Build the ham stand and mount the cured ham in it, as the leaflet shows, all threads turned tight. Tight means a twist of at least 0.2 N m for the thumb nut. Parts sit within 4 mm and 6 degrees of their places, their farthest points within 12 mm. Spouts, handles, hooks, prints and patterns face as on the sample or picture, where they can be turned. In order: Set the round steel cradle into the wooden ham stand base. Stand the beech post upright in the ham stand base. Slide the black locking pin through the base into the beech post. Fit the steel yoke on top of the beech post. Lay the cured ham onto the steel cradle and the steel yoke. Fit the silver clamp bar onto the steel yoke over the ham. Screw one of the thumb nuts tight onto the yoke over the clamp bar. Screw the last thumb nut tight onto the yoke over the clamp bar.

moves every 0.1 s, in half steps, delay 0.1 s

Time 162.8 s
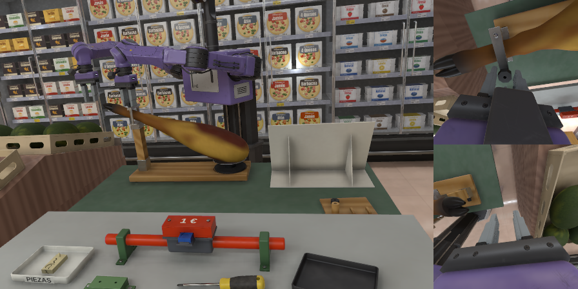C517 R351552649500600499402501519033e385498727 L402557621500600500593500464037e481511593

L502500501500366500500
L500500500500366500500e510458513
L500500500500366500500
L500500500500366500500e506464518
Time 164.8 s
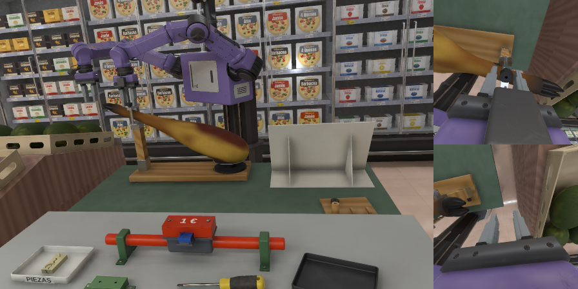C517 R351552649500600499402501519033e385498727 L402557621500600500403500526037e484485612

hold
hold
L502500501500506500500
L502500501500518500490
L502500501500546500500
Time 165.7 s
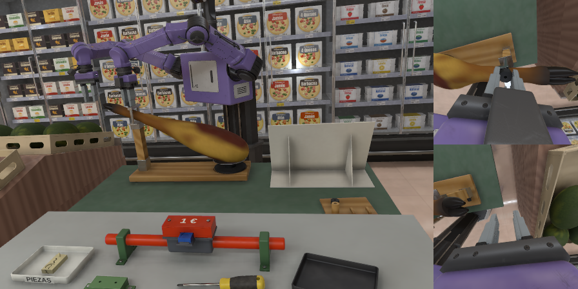C517 R351552649500600499402501519033e385498727 L402557621501600500432501573026e484489607

L503500499499634502500e499536461
L503500499499634502500
L501500498499634502500
L501502498499634502500e495538470
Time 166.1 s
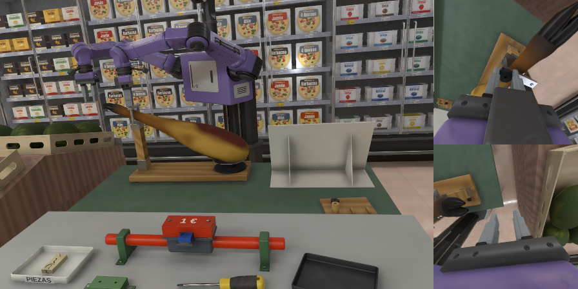C517 R351552649500600499402501519033e385498727 L402557621500600500508500600026e483495601

L500500500499634502500
L500500500499634502500e497544472
L500500500499634502500
L501500498501634503500
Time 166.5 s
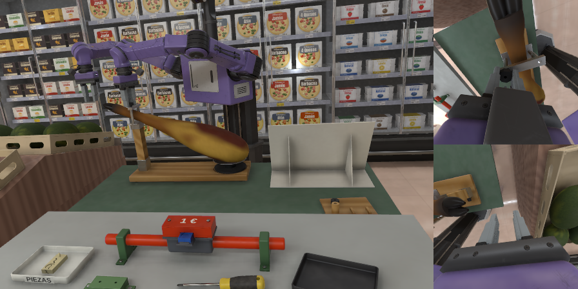C517 R351552649500600499402501519033e385498727 L402557621501600500580499561026e482503596

L501500498501634503500e495544481
L500500500501634503500
L500500500501634503500e493548486
L500500500501634503500
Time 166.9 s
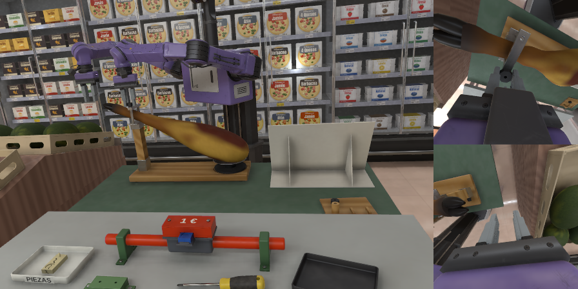C517 R351552649500600499402501519033e385498727 L402557621501600500600499492026e481508594

L500500500501634503500e493548491
L500500500501634503500
L500500500501632503500e491548496
L500500500502634501500
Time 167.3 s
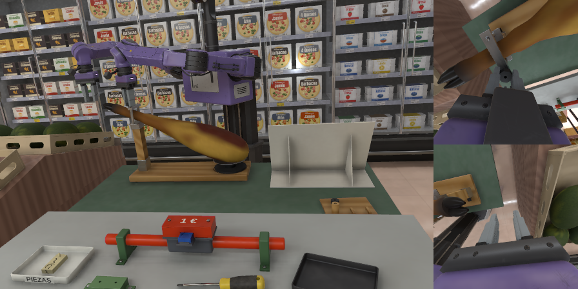C517 R351552649500600499402501519033e385498727 L403557621501600500552499415026e480518593

L500500500502634501500e490550502
L500500500502634501500
L500500500502634501500
L500500500502634501500e490546509
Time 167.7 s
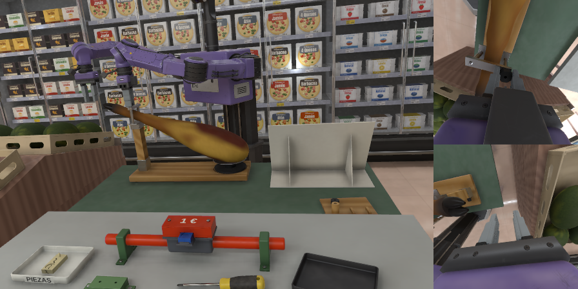C517 R351552649500600499402501519033e385498727 L402557621501600499472500404026e478526594

L500500500502634501500
L500500500502614501500
L500500500502582501500e493528510
L502500501502546501500
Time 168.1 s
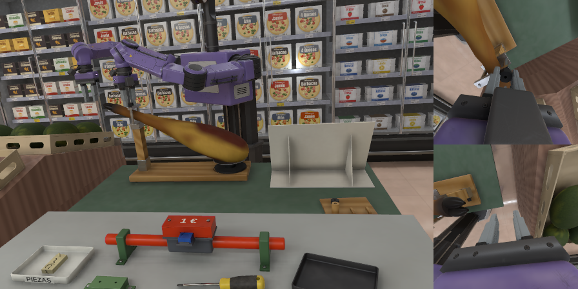C517 R351552649500600499402501519033e385498726 L402557621501600500413500450026e476532596

L502500501502520501500
hold
hold
hold
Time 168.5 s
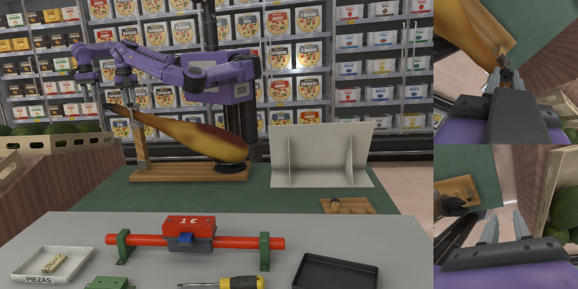C517 R351552649500600499402501519033e385498727 L402557621500600500407500463026e476533596

L502500501500500500511
hold
hold
hold
L500500500502486501500
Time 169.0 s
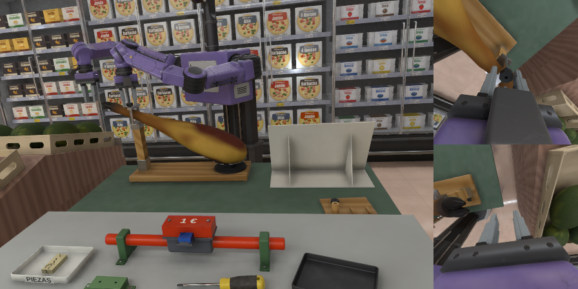C517 R351552649500600499402501519033e385498727 L402557621501600499407500463037e476533596

L500500500502460501500
L500500500500426500500e506482492
L500500500500396500500
L500500500500376500500
